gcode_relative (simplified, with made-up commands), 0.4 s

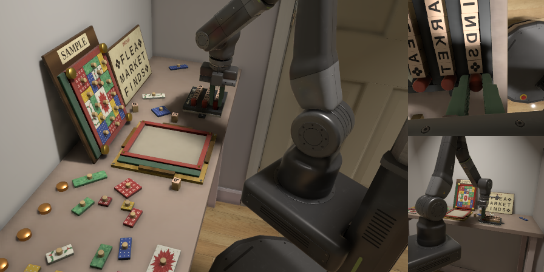R 422 -4 46, 0 0 -100, -80 -59 0, 16. Camera -216 677 575, 57 -58 -58, -67 -74 7

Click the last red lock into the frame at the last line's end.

G91 G1 X-0.1 Y0.3 Z-13.8 A0.0 B0.0 C0.0 S0.3
